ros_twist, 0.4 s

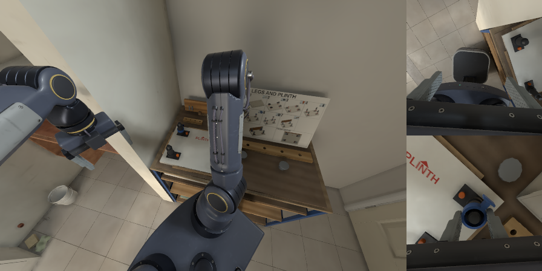R 256 -511 116, 12 -3 -99, -24 -97 0, 41. L 377 -15 366, 0 0 -100, 0 -100 0, 110. Base. Head -46 52. Camera 23 -56 726, 42 -44 -79, -73 -69 0

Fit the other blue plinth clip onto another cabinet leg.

right_twist: {linear: {x: 0.002, y: -0.001, z: -0.011}, angular: {x: 0.06, y: 0.28, z: 0.00}}
right_gripper: {position: 0.034}
left_twist: {linear: {x: 0.001, y: 0.000, z: 0.000}, angular: {x: 0.00, y: 0.00, z: 0.00}}
left_gripper: {position: 0.110}
cmd_vel: {linear: {x: 0.000, y: 0.000}, angular: {z: 0.000}}
head: {pan: 0.00, tilt: 0.00}
